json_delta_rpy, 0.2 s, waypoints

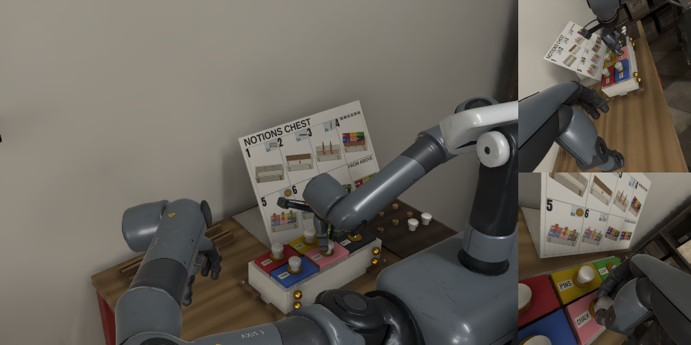R 505 -95 120, 1 0 -100, 60 -80 0, 17, tips 13 30 123, 25 59 123, 6 67 124, -13 42 57. L 439 261 208, 1 0 -100, -52 85 0, 66, tips 17 -6 124, 27 -88 125, 6 -88 125, -13 -40 67. Base. Camera -333 623 936, 73 -47 -50, -54 -84 0

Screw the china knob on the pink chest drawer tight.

{"right": {"position": {"x": -2.6, "y": -2.0, "z": -1.7}, "rotation": {"roll": 0.0, "pitch": 0.0, "yaw": 5.5}, "grip": 0.02, "thumb": {"thumb_x": 2.5, "thumb_y": 7.0, "thumb_z": -2.0}, "index": {"index_x": 0.0, "index_y": -2.5, "index_z": -0.5}, "middle": {"middle_x": 0.0, "middle_y": -5.0, "middle_z": -1.5}, "ring": {"ring_x": 0.2, "ring_y": -0.7, "ring_z": 0.6}}, "left": {"position": {"x": -0.7, "y": -1.1, "z": 1.0}, "grip": 0.69, "thumb": {"thumb_x": 0.2, "thumb_y": -0.1, "thumb_z": 0.0}, "index": {"index_x": 0.5, "index_y": -0.7, "index_z": 0.0}, "ring": {"ring_x": -0.1, "ring_y": 0.0, "ring_z": 0.1}}}
